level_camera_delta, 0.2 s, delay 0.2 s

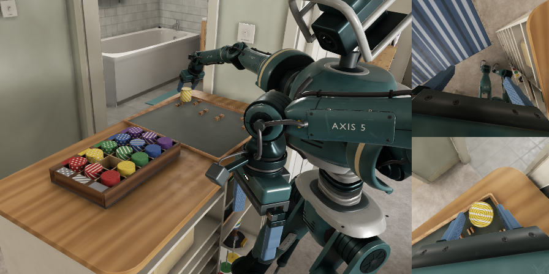R -64 587 1643, -29 85 43, 82 0 57, 72. L 104 407 455, 0 100 0, -31 0 95, 110. Base. Camera 659, 3 46 89, 100 -6 0

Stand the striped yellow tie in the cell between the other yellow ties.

R500500500500500500476 B500500500
